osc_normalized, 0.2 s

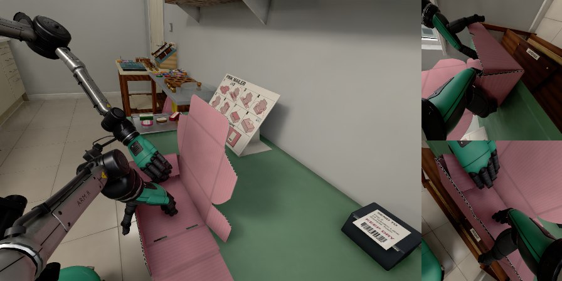R 413 -64 25, -12 -6 -99, 91 39 -13, 96, tips 15 -8 123, 21 106 124, 4 106 126, -13 107 122, -28 104 102. L 490 105 31, 65 3 -76, -1 100 4, 44, tips 9 -23 122, 23 -80 125, 3 -84 126, -13 -75 122, -27 -77 109. Base. Camera 375 -423 457, 43 76 -49, 89 -44 9

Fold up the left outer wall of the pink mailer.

[0.000, 0.000, 0.000, 0.000, 0.000, 0.000, -1.00, 0.007, -0.001, 0.000, 0.000, 0.000, 0.000, 0.000, 0.006, -0.007, 0.000, 0.000, 0.000, 0.000, 0.000, 0.000, 0.003, 0.017, 0.020, 0.000, 0.000, 0.000, 0.39, 0.000, 0.000, 0.000, 0.000, 0.000, 0.000, 0.000, 0.000, 0.000, 0.000, 0.000, 0.000, 0.000, 0.000, 0.000, 0.000, -0.001, -0.001]
